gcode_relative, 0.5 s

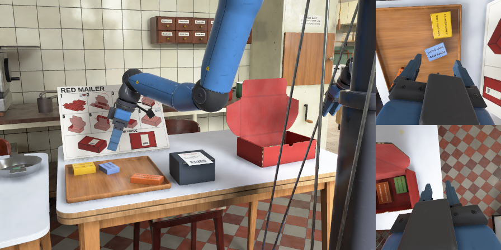R 476 -324 921, 52 9 -85, 16 -99 0, 36. L 453 523 862, 5 33 -94, 99 -15 0, 82. Base. Camera -668 563 1165, 94 -25 -22, -26 -97 0

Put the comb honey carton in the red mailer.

T2 G91 G1 X12.6 Y91.2 Z-37.4 A0.2 B-0.1 C16.4 S82.4
